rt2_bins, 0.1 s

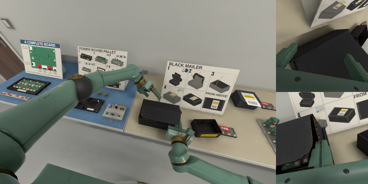R 460 -128 94, 98 -4 -22, -5 -100 -4, 2. L 584 31 121, 2 -63 -78, -49 -68 54, 108. Base. Camera 113 18 632, 68 16 -72, 23 -97 0

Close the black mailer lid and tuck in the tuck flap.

0 128 128 128 128 128 128 255 124 128 124 128 128 128 5 128 128 128
